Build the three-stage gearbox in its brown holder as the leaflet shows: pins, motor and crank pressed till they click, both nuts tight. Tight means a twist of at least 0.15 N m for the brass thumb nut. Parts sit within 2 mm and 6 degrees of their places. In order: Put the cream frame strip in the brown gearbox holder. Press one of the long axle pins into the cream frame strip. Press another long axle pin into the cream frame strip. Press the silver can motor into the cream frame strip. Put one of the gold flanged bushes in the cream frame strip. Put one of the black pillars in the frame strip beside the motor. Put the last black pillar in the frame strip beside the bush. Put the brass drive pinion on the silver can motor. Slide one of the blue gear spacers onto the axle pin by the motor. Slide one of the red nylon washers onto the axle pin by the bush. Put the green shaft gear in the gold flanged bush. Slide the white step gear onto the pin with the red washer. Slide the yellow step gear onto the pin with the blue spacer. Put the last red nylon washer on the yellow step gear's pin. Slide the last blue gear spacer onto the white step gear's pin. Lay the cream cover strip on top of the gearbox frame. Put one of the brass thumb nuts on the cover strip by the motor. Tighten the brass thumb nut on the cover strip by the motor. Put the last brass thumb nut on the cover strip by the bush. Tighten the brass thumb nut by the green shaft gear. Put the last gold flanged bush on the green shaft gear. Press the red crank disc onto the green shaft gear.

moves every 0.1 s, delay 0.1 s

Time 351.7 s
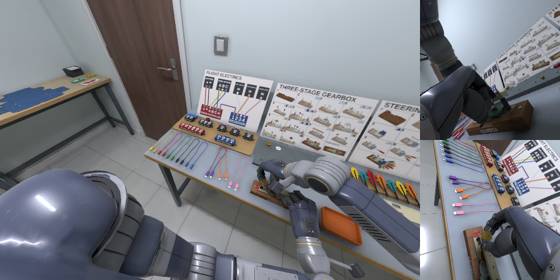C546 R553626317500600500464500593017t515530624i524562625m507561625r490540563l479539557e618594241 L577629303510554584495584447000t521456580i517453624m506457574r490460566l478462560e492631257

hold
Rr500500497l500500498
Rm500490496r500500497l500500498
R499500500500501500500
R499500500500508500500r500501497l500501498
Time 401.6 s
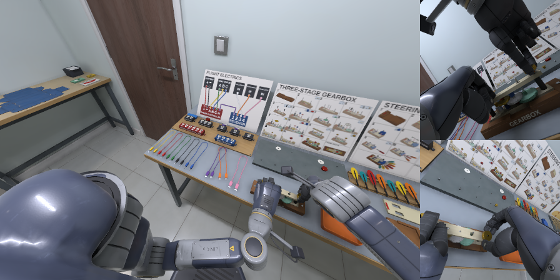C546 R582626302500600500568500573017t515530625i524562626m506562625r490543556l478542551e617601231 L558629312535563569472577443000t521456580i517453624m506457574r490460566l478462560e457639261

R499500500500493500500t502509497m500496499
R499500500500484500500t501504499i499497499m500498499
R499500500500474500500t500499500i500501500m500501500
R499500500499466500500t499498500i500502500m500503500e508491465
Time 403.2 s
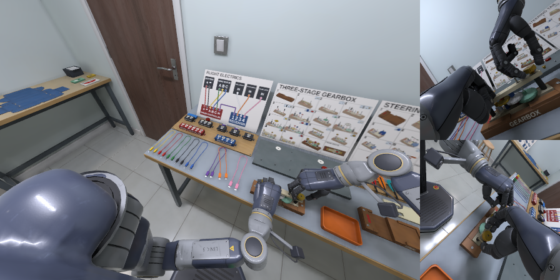C546 R581626302500600500400500505030t515524625i524569626m506569626r490540565l478540558e624584233 L558629313535563569472577443000t521456580i517453624m506457574r490460566l478462560e456639262

R499499500500467500500
R499500500500475499500l501500501
R499500500500485499500e496495515
Rl501499501
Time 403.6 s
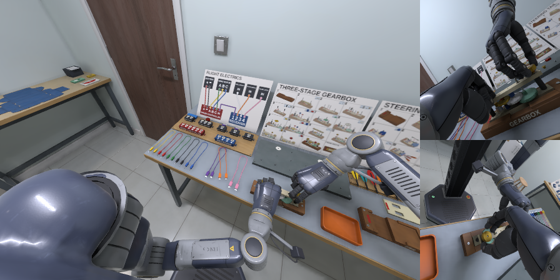C546 R581626302500600501408500461030t515524625i524569626m506569626r490540566l479540559e621581243 L558629312535563569472577443000t521456580i517453624m506457574r490460566l478462560e457640261

hold
hold
hold
Re498507500
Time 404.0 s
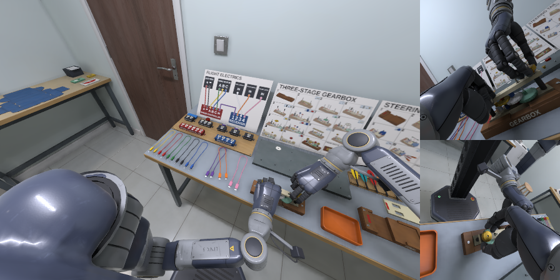C546 R581626302500600500409500459030t515524625i524569626m506569626r490540566l479539560e621580244 L558629312535563569472577443000t521456580i517453624m506457574r490460566l478462560e456639261

Re495516501
Re494518502
hold
hold
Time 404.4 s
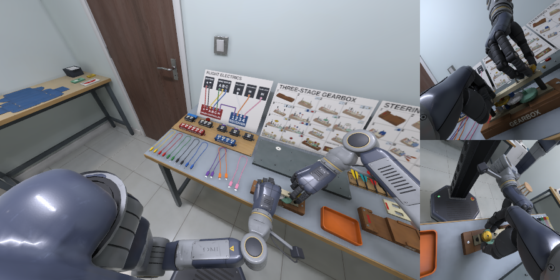C546 R581626302500600500409500459030t515524625i524569626m506569626r490540566l479539560e620586244 L558629312535563569472577443000t521456580i517453624m506457574r490460566l478462560e456639261

R500500500
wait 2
Rt500504500i500495500m500496500
Rt500506500i500493500m500494500
Ri500493500
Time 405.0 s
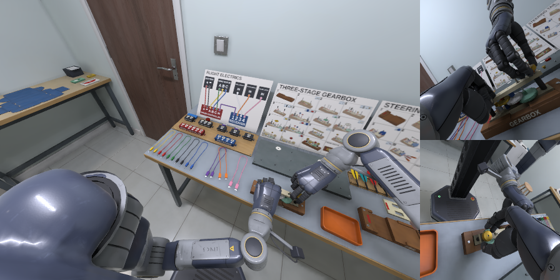C546 R582626302500600500409500459024t515527625i524565626m506566626r490540566l479539560e620586244 L558629312535563569472577443000t521456580i517453624m506457574r490460566l478462560e456639261

Rt500505500i500493500m500494500
Rt499500500i499497500m500494500
Rt500501499i499497499m500499499
Rt500506498i499495498m500498498l500500499
Rt501511497i499494498m500497498r500500497l500500498
Rt501513497i499493498m500495498l501500497
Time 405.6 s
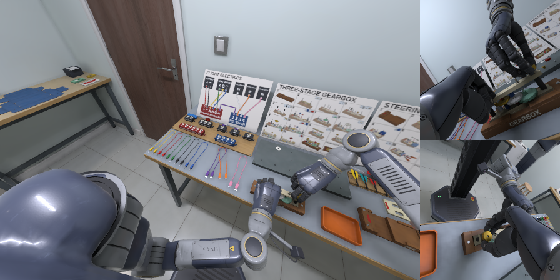C546 R582626302500600500409500459018t515529624i524562626m506563625r490540565l479539559e620586244 L558629312535563569472577443000t521456580i517453624m506457574r490460566l478462560e456639261

Ri499493498r500500497
Rm500495498r500500497l501501497
Rr500500497
Ri498492498l500500498
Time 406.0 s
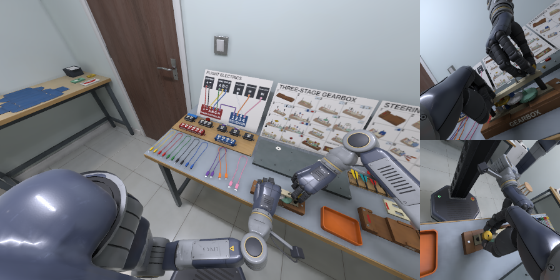C546 R582626302500600500409500459017t515530624i525562626m506562625r490540561l479540555e620586244 L558629312535563569472577443000t521456580i517453624m506457574r490460566l478462560e456639261

Rr500500497l500500498
R498499500500506500500e503496495
R498499500500515500500r500501497l500501498e507493487
R499500500500525500500
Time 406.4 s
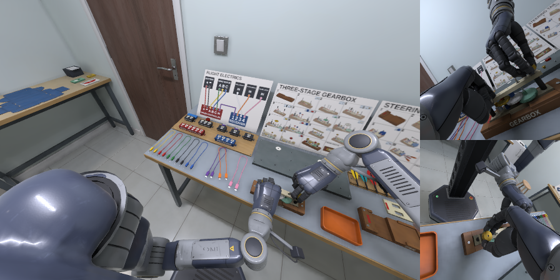C546 R581626302500600500405500469017t515529624i524561626m506562625r490540559l479540553e621585241 L558629312535563569472577443000t521456580i517453624m506457574r490460566l478462560e456639261

R499500500500533500500e507506470
R499500500500541500500r499501499l500501499e504515463
R499500500500547500500
R499499500500550500500
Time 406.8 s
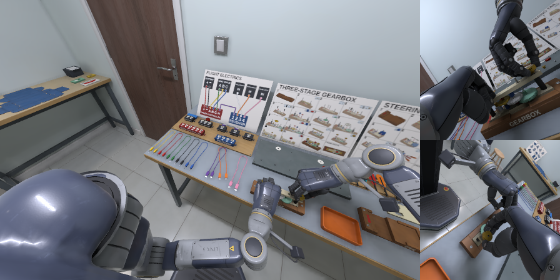C546 R581626302500600500404501528017t514529624i524561626m506562625r490541557l478541552e623590226 L558629313535563569472577443000t521456580i517453624m506457574r490460566l478462560e456639262

R499500500500551500500t502512497r500501499l500501499e499508459
R500500500501550500500
R500500500500549500500
R500500500500547500500e501494484
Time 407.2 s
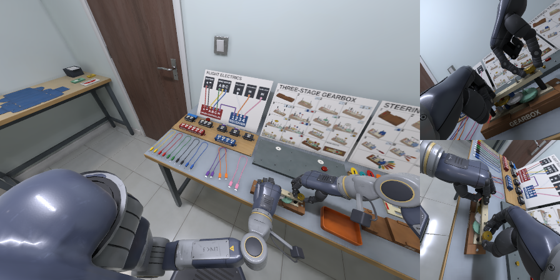C546 R582626302500600500448501586017t515530624i524561626m506562625r490542556l478542551e622593211 L558629313535563569472577443000t521456580i517453624m506457574r490460566l478462560e457639262

R500500500500544500500
R500500500500544500500
R500500500500547500500
R500499500500547499500
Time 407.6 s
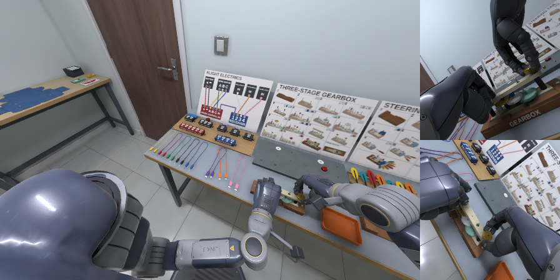C546 R582626302499600500513501599017t515530624i524561626m506562625r490542556l478542551e622594214 L558629313535563569472577443000t521456580i517453624m506457574r490460566l478462560e457639262

R500499500500543499500e496507541
R500499500500536499500
R499499499500527500500
R499499499500518500500
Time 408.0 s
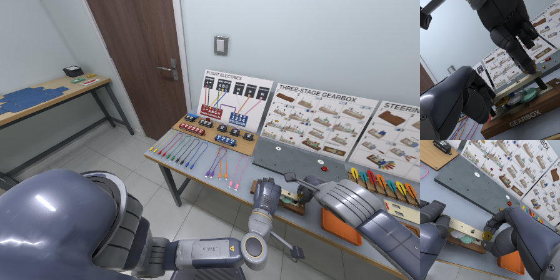C546 R582626302500600500562500578017t515530624i524561626m506562625r490542556l478542551e619597229 L558629312535563569472577443000t521456580i517453624m506457574r490460566l478462560e457639261

hold
R499499500499502499500
hold
R499500499500500500500
